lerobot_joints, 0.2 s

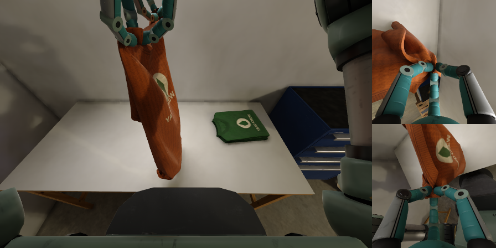R joints 123 6 -56 96 -121 129 22, 355 81 1480, 33 35 -88, -76 -46 -46, 5, tips 0 -12 145, 8 3 142, -10 5 143. L joints 132 21 -93 73 -107 105 49, 583 82 1481, 49 -17 -85, 79 50 36, 3, tips 0 10 144, 8 -4 143, -7 -4 143. Torso joints 506. Base. Head 0 48. Camera 106 -1 1539, 67 0 -75, 0 -100 0
{"right_j1.pos": 123.1, "right_j2.pos": 5.8, "right_j3.pos": -55.7, "right_j4.pos": 96.0, "right_j5.pos": -120.8, "right_j6.pos": 129.2, "right_j7.pos": 22.3, "right_grip.pos": 4, "right_thumb_x.pos": 0.0, "right_thumb_y.pos": -12.3, "right_thumb_z.pos": 144.6, "right_index_x.pos": 8.0, "right_index_y.pos": 3.3, "right_index_z.pos": 142.2, "right_middle_x.pos": -9.8, "right_middle_y.pos": 4.8, "right_middle_z.pos": 143.1, "left_j1.pos": 131.8, "left_j2.pos": 21.3, "left_j3.pos": -93.0, "left_j4.pos": 72.5, "left_j5.pos": -107.1, "left_j6.pos": 105.0, "left_j7.pos": 48.6, "left_grip.pos": 2, "left_thumb_x.pos": 0.0, "left_thumb_y.pos": 10.2, "left_thumb_z.pos": 143.9, "left_index_x.pos": 8.1, "left_index_y.pos": -4.4, "left_index_z.pos": 143.2, "left_middle_x.pos": -7.5, "left_middle_y.pos": -3.9, "left_middle_z.pos": 143.0, "t1.pos": 506.4, "forward.pos": 0.0, "left.pos": 0.0, "turn_left.pos": 0.0, "pan.pos": 0.0, "tilt.pos": 47.9}

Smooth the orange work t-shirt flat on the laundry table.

{"right_j1.pos": 123.2, "right_j2.pos": 5.7, "right_j3.pos": -55.7, "right_j4.pos": 95.9, "right_j5.pos": -120.8, "right_j6.pos": 129.2, "right_j7.pos": 22.3, "right_grip.pos": 4, "right_thumb_x.pos": 0.0, "right_thumb_y.pos": 6.4, "right_thumb_z.pos": 133.5, "right_index_x.pos": -12.0, "right_index_y.pos": -6.6, "right_index_z.pos": 127.7, "right_middle_x.pos": 11.5, "right_middle_y.pos": -6.1, "right_middle_z.pos": 127.8, "left_j1.pos": 131.8, "left_j2.pos": 21.3, "left_j3.pos": -93.0, "left_j4.pos": 72.5, "left_j5.pos": -107.1, "left_j6.pos": 104.9, "left_j7.pos": 48.6, "left_grip.pos": 7, "left_thumb_x.pos": 0.0, "left_thumb_y.pos": -6.7, "left_thumb_z.pos": 133.5, "left_index_x.pos": -13.8, "left_index_y.pos": 7.4, "left_index_z.pos": 127.1, "left_middle_x.pos": 14.4, "left_middle_y.pos": 8.0, "left_middle_z.pos": 126.9, "t1.pos": 506.4, "forward.pos": 0.0, "left.pos": 42.0, "turn_left.pos": 0.0, "pan.pos": 0.0, "tilt.pos": 47.9}
